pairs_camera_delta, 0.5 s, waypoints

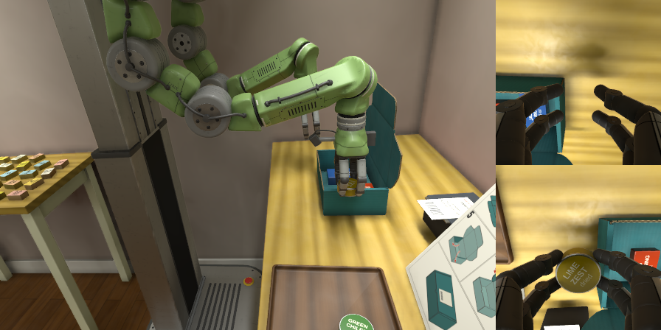R 243 49 745, 10 90 43, 12 -44 89, 34, tips 19 -25 146, 18 25 146, -18 26 146, -18 -27 146. L 214 -113 1044, 19 88 43, 12 -46 88, 36, tips 18 26 147, 18 -26 146, -18 -26 146, -18 26 147. Base. Camera 521, -10 -89 -44

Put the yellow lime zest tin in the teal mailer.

R: position x=-2 y=-57 z=+127 rotation rx=+0.5 ry=-0.1 rz=+0.0 grip=-15 thumb thumb_x=+0 thumb_y=+8 thumb_z=-2 index index_x=+0 index_y=-13 index_z=-3 middle middle_x=+0 middle_y=-15 middle_z=-4 ring ring_x=+0 ring_y=+16 ring_z=-4 | L: position x=+0 y=+0 z=+0 grip=-1 thumb thumb_x=+0 thumb_y=+0 thumb_z=+0 index index_x=+0 index_y=+0 index_z=+0 middle middle_x=+0 middle_y=+0 middle_z=+0 ring ring_x=+0 ring_y=+0 ring_z=+0 | base forward=+0 left=+0 turn_left=+0.0
